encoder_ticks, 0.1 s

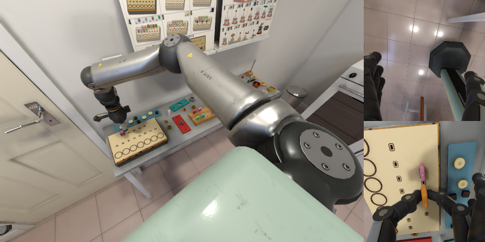R joints 99 9 -114 71 -70 12 160, 622 -59 106, 6 -1 -100, 99 -12 6, 1, tips 0 -10 144, 23 80 145, 0 8 146, -23 80 145. L joints -9 123 16 134 -69 26 -124, 368 367 260, 0 0 -100, 0 -100 0, 126, tips 0 76 145, 23 -74 147, 0 -74 147, -23 -74 147. Torso joints 739. Base. Head -37 51. Camera 116 -42 661, 50 -39 -77, -61 -80 0
3171,2153,754,2858,1249,2182,3869,1,0,-10,144,23,80,145,0,8,146,-23,80,145,1943,3443,2228,3574,1260,2339,640,126,0,76,145,23,-74,147,0,-74,147,-23,-74,147,739,0,0,2048,1624,2624

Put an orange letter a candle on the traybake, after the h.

3164,2157,753,2862,1256,2172,3871,0,0,14,130,23,80,145,0,-29,119,-23,80,145,1944,3443,2227,3574,1260,2338,639,126,0,76,145,23,-74,147,0,-74,147,-23,-74,147,739,0,0,2048,1624,2624
